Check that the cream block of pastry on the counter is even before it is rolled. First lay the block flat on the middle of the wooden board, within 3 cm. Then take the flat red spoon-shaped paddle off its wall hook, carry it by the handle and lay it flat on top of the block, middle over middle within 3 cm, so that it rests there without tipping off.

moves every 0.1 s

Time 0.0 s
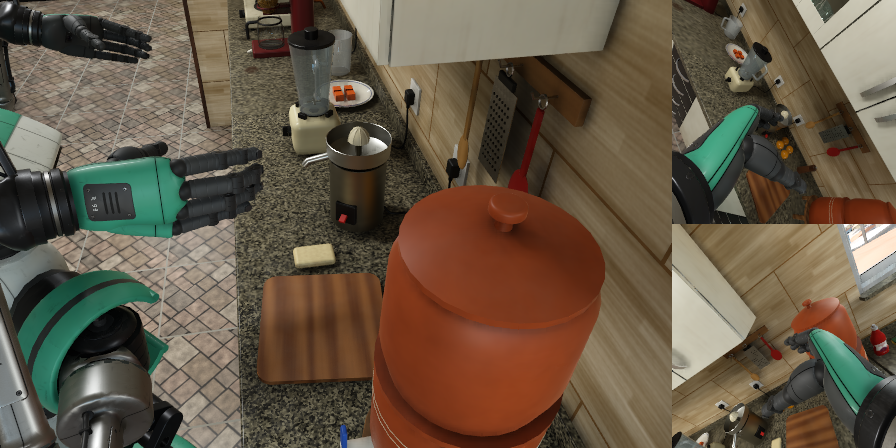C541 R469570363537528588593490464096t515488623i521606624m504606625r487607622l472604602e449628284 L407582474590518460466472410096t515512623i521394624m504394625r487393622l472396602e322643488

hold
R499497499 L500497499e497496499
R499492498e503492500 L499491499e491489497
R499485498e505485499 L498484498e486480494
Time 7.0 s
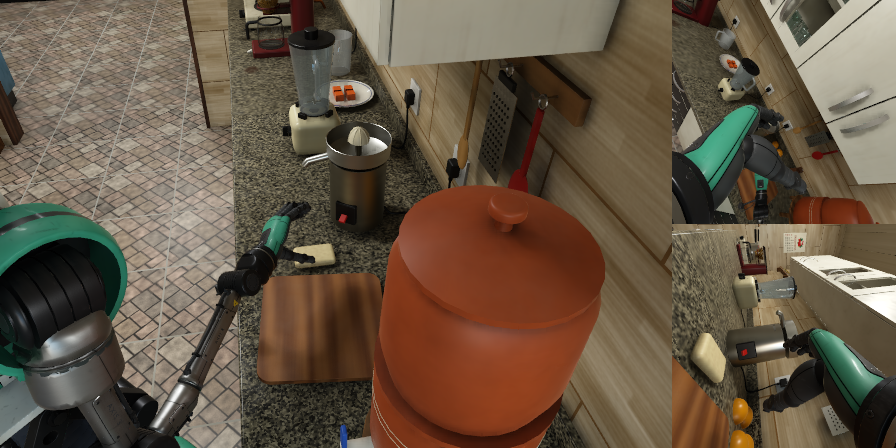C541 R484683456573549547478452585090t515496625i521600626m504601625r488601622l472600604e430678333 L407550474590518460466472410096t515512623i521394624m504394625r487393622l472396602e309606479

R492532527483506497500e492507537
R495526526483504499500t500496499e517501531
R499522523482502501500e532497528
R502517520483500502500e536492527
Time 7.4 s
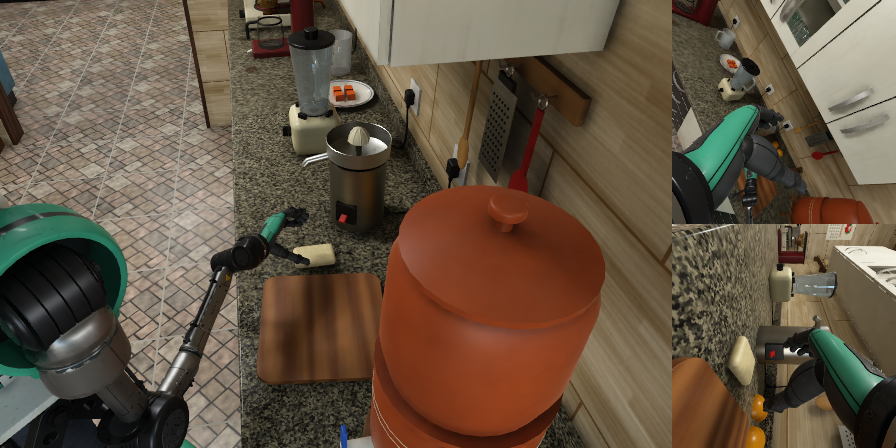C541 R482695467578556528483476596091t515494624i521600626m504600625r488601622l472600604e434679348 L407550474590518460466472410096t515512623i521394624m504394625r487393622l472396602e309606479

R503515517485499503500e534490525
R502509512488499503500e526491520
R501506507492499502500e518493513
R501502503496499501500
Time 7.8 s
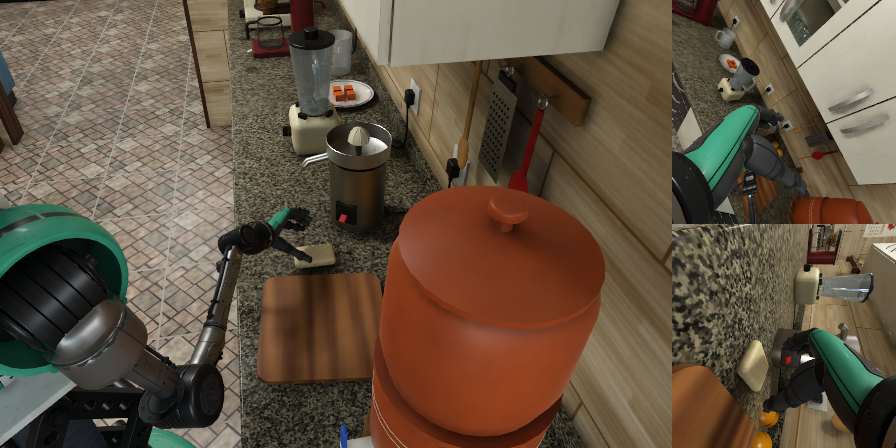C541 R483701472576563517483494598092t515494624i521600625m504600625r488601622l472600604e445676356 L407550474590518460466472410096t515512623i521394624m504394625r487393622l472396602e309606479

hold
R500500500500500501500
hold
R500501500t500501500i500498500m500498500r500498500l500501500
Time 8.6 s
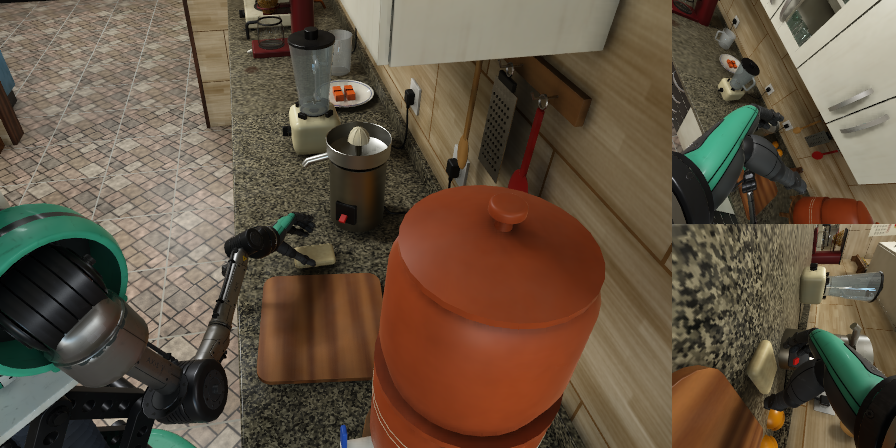C541 R485707473575564517482495598086t515498625i521598626m504598625r488599622l472600605e446675358 L407550474590518460466472410096t515512623i521394624m504394625r487393622l472396602e309606479

R504518501t500501500i500496500m500497500
R502514501t500505500i500497500m500498500
R500508500t500497499i500501499m500498500
Rt500501500i500501500
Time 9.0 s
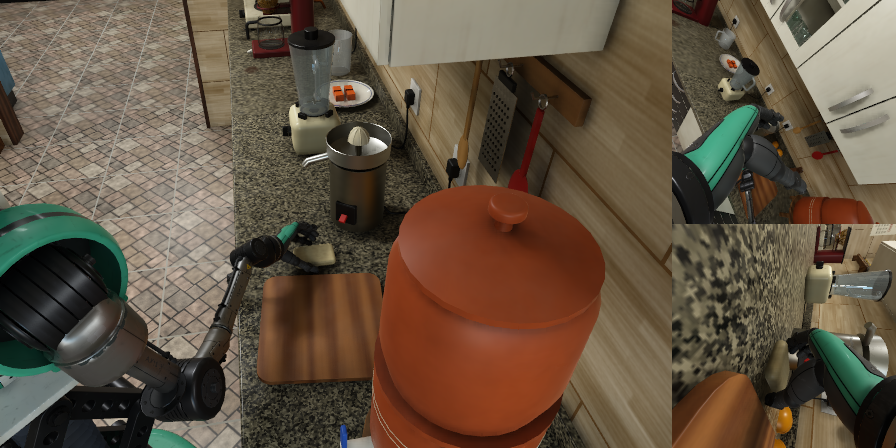C541 R487713473575563517482494598078t515502625i521595626m504596625r488595622l472596606e444675359 L407550474590518460466472410096t515512623i521394624m504394625r487393622l472396602e309606479

Rt500497500
R500499500t500502500i500497500m500497500r500497500l501498501
Rt500508500i500492500m500492500r500492500l501493503
Rt500510500i500490500m500488500r500488500l501489503
Rt500510500i500489500m500488500r500489500l500489502
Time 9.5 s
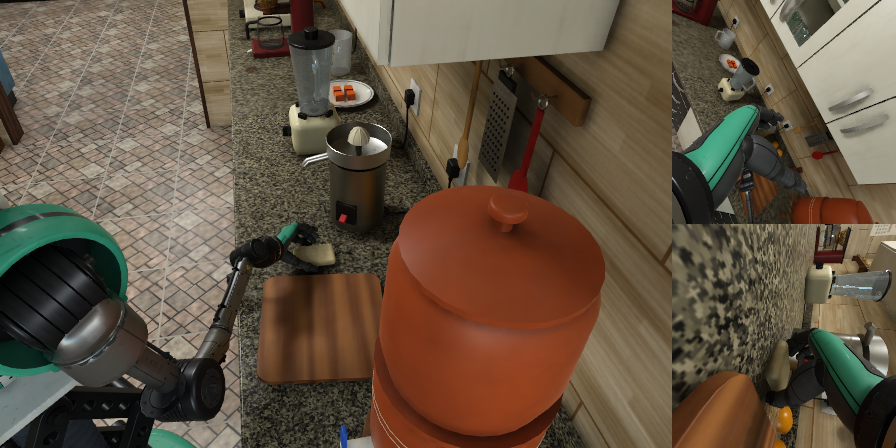C541 R486713473575563517482494598066t515507625i521588626m504588625r488588622l473590609e444675358 L407550474590518460466472410096t515512623i521394624m504394625r487393622l472396602e309606479

Rt500501500i501500500m500499500r500496500l500496500
Rt500507500i500499500
Rt500514499i500497500m500499499
Rt501516499i500494500m500496500
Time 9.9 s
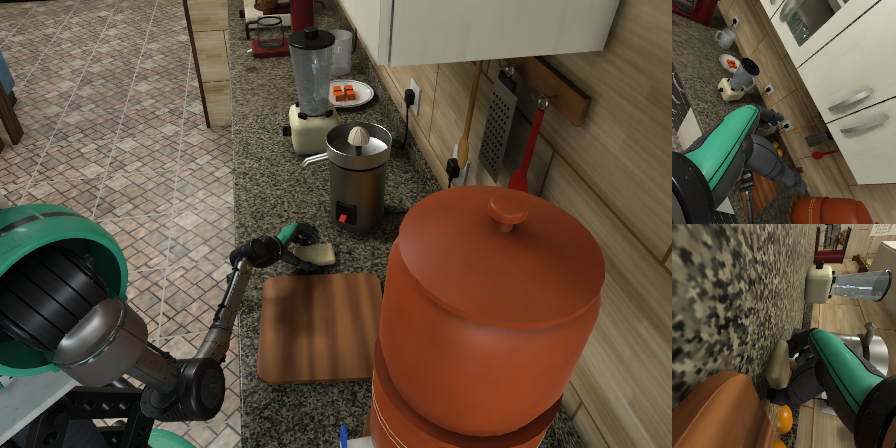C541 R486713473575563517482494598062t515510625i521586626m504587625r488583622l473585609e444675358 L407550474590518460466472410096t515512623i521394624m504394625r487393622l472396602e309606479

Rt501516498i500490499m500492499r500499500
Ri500489499m500491499r500496500l500496500
Rt500515498m500491499
Rt500516498
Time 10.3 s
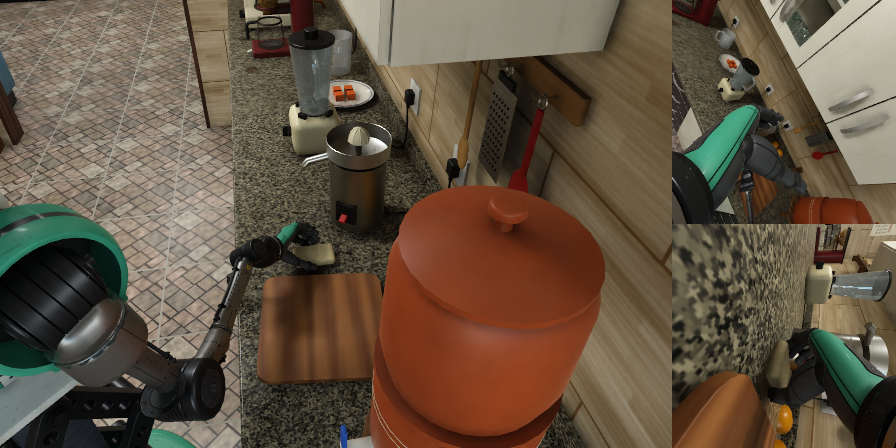C541 R486713473575563517482494598059t515511624i521584625m504585625r488580622l473581609e444675358 L407550474590518460466472410096t515512623i521394624m504394625r487393622l472396602e309606479

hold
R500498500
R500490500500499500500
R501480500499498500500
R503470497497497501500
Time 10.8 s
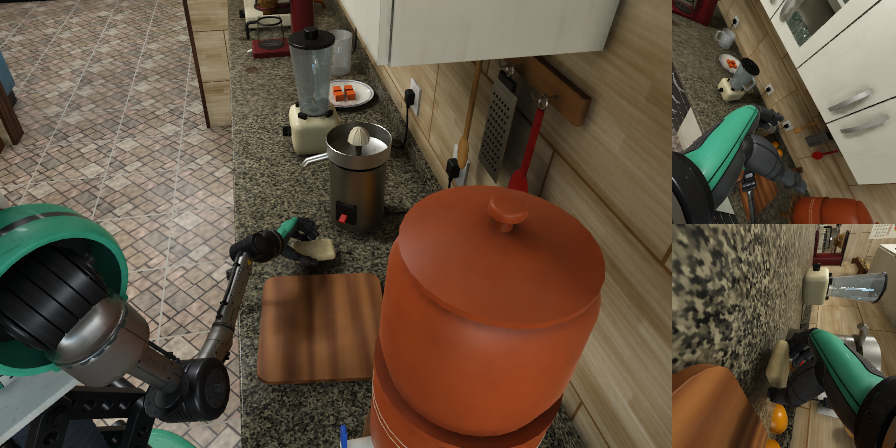C541 R487708473575564518480496598059t516511624i521584625m504585625r488580622l473581609e446675358 L407550474590518460466472410096t515512623i521394624m504394625r487393622l472396602e309606479

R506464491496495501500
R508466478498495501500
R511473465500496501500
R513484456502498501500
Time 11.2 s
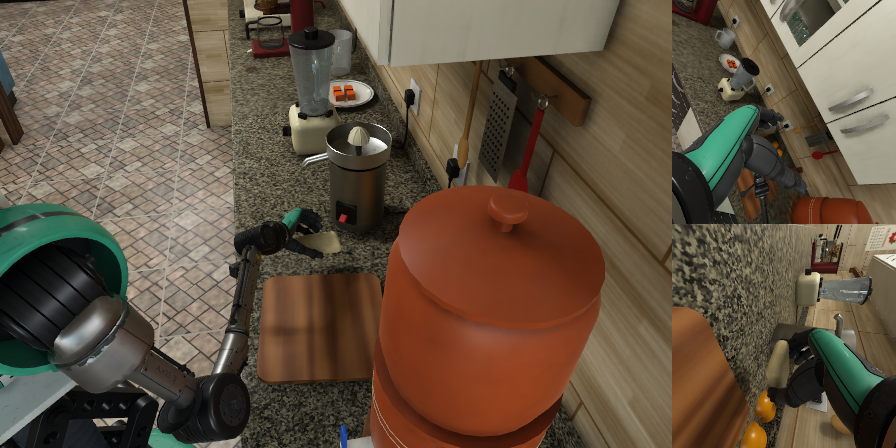C541 R490695462573565522474497596059t516511624i521584625m504585625r488580622l473581609e456672348 L407550474590518460466472410096t515512623i521394624m504394625r487393622l472396602e309606479

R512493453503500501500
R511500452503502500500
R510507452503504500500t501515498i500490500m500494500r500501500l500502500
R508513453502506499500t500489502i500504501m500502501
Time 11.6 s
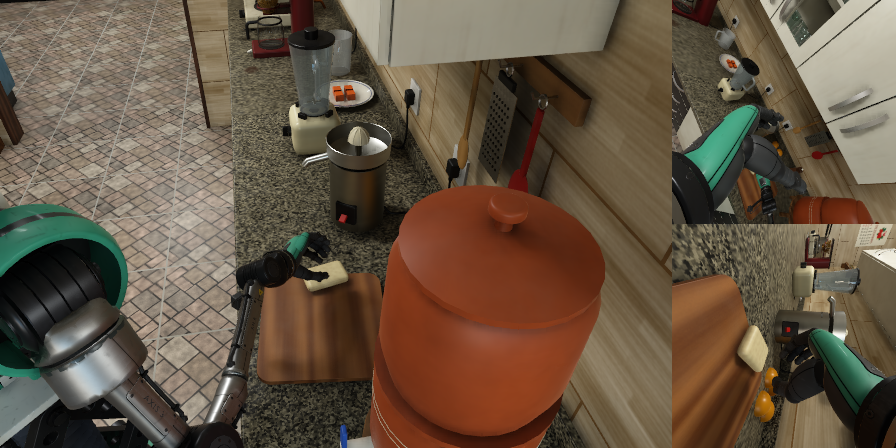C541 R495695442573565523477492597032t516528622i521574625m504577625r488580622l473582609e457668327 L407550474590518460466472410096t515512623i521394624m504394625r487393622l472396602e309606479

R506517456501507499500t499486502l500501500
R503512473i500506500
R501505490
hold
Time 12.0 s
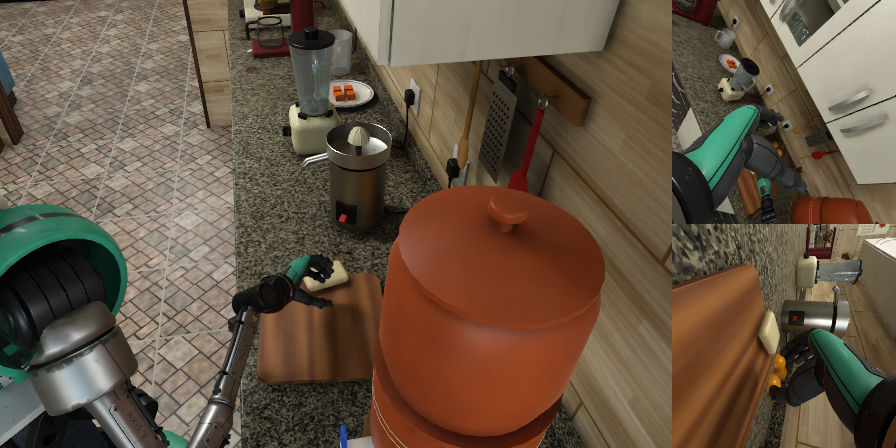C541 R496699432574564520482491598052t515514625i521580625m504580625r488581622l473583609e452667316 L407550474590518460466472410096t515512623i521394624m504394625r487393622l472396602e309606479

hold
R498500509500497500500t500497500i500503500m500503500r500503500l500503500
R495500518499495500500t500498500i500502500m500502500r500502500l500502500
R494500523499494500500t500493500i500507500m500507500r500507500l500507500
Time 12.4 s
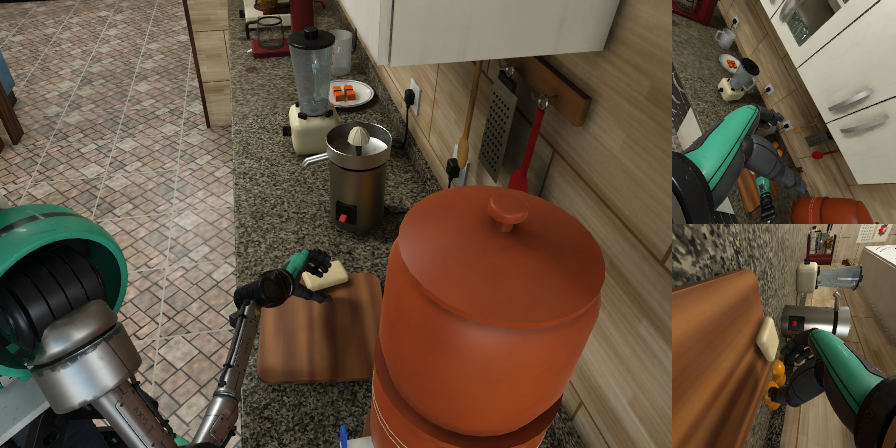C541 R494700438574564522477492597056t515512625i521582625m504583625r488583622l473585609e454667319 L407550474590518460466472410096t515512623i521394624m504394625r487393622l472396602e309606479

R494500526499493500500t500498500i500502500m500502500r500502500l500502500
R494501526499492500500t500493500i500506500m500506500r500507500l501502500
R494501525499492499500t501497500i500502500m500502500r500503500l500501500
R494500522499494499500t501492500i500508500m500508500r500508500l500507498
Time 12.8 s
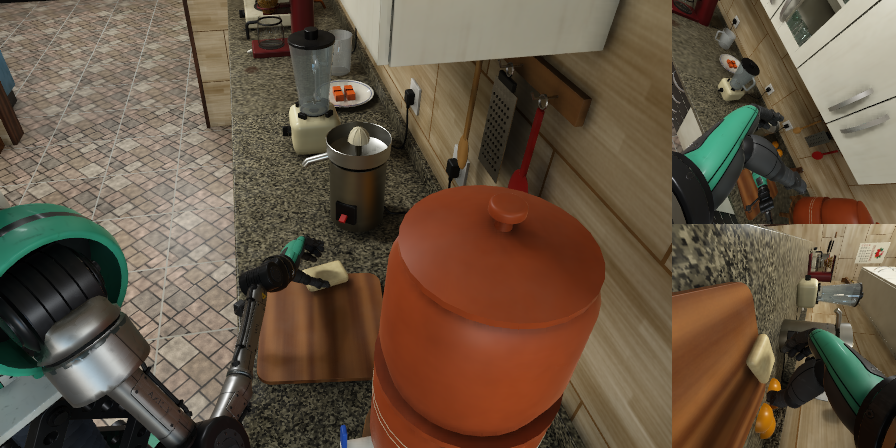C541 R492700449572563529467495594068t515506625i521588625m504588625r488589622l473589609e459667328 L407550474590518460466472410096t515512623i521394624m504394625r487393622l472396602e309606479

R495499519499495500500t500489500i500511500m500511500r500511500l499512496
R497500511t500489500i500511500m500511500r500510500l499510496
Rr500507500
hold
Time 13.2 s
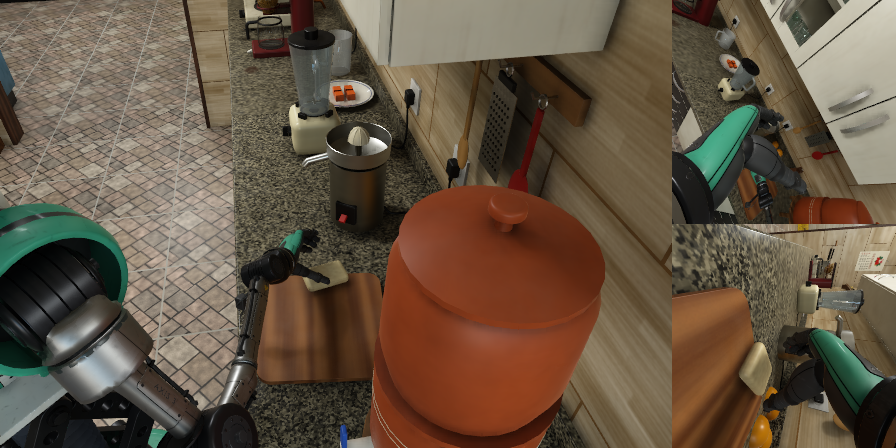C541 R491700453570564531464495593091t515494625i521600625m504599626r488600622l472600605e461667332 L407550474590518460466472410096t515512623i521394624m504394625r487393622l472396602e309606479

Rr500501500
R500500500t500501500i500498500m500499500r500499500l500499500
R502506500501499500500t500504501i500497501
R505513500t500501500i500498500m500498500
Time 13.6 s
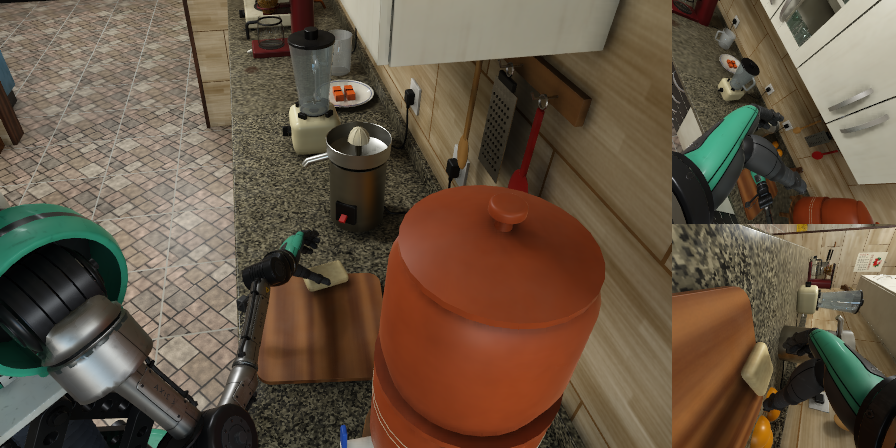C541 R491702453570564532463495593088t515496625i521598626m504599625r488600622l472598605e461667332 L407550474590518460466472410096t515512623i521394624m504394625r487393622l472396602e309606479

R506518500t500501500m500499500r500497500l500499501
R505518501t500507501i500496500m500498500r500496500l501498502
R503516501t500502500i500498500m500497500
R502512500t500500499i499500500m500499500r500498500
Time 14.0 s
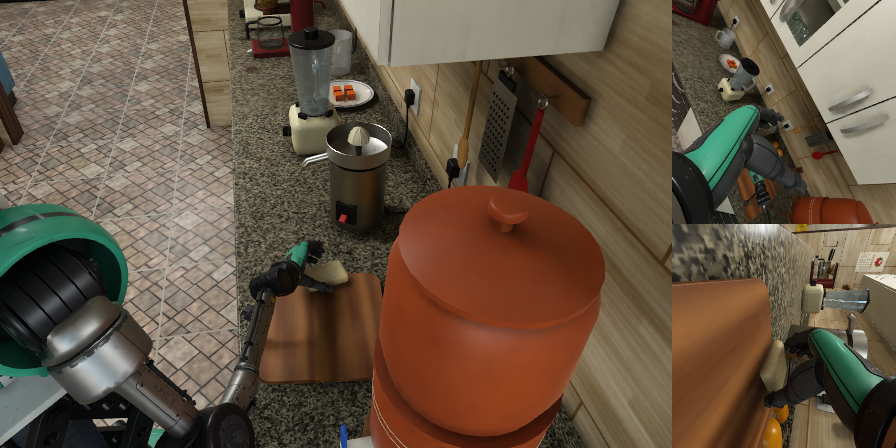C541 R493709453570564532463494593081t515500626i521595626m504596625r488596622l473596606e460668333 L407550474590518460466472410096t515512623i521394624m504394625r487393622l472396602e309606479

R501507499t500506501i500496501m500498500
Rt500500499i500500499
Rt500505501i500497500m500498500
Rt500509500i500496500m500497500r500495500l500496502
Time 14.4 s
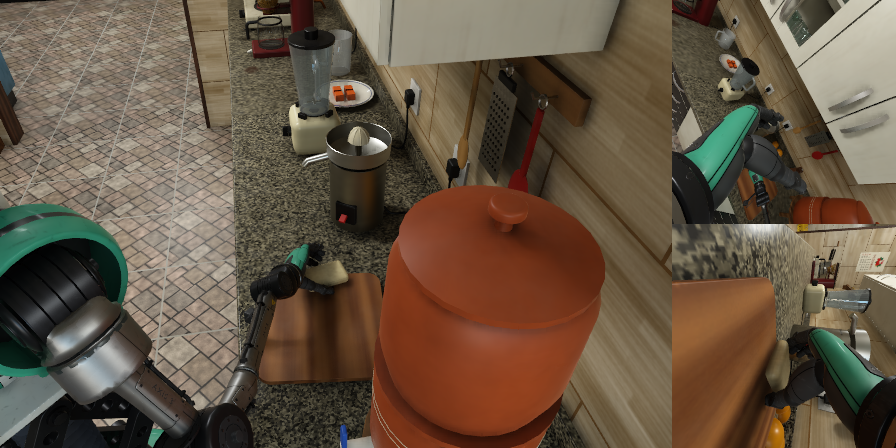C541 R494710453570564532463494593077t515502625i521593626m504595625r488596622l473596606e459668333 L407550474590518460466472410096t515512623i521394624m504394625r487393622l472396602e309606479

Rt501517500i500491501m500494500r500494500l500495502
Rt501517500i500491501m500494500
Rt501515499i500491500m500493500r500495500l500496501
Rt501514498i500489499m500493499r500494500l500495501
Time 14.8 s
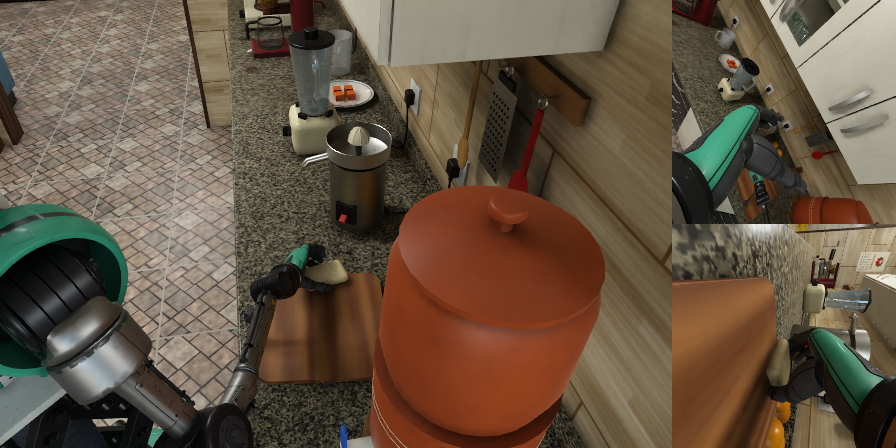C541 R494710453570564532463494593061t515513626i521588626m504589626r488588622l473590609e459668333 L407550474590518460466472410096t515512623i521394624m504394625r487393622l472396602e309606479

hold
Rt501514497i499488499m500493499r500496500l500496500
Rt501518497i499487499m500491500r500495500l500495500
Rt501519497i499486499r500495500l500495500
